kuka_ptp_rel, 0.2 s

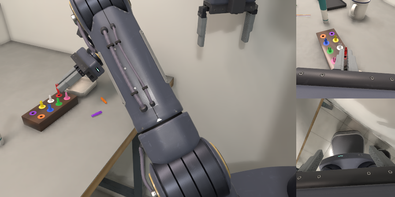R joints -34 24 15 80 -19 92 50, 377 5 199, 0 0 -100, 0 -100 0, 110. L joints 5 40 5 84 -76 97 -47, 480 429 56, -26 82 -50, 95 31 0, 6. Torso joints 346. Camera -231 340 474, 80 -18 -57, -22 -97 0

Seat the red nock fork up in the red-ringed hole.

L: PTP_REL {A1 0.10, A2 0.36, A3 -0.08, A4 0.20, A5 -0.02, A6 -0.30, A7 0.50}
L: GRIP(0.0)
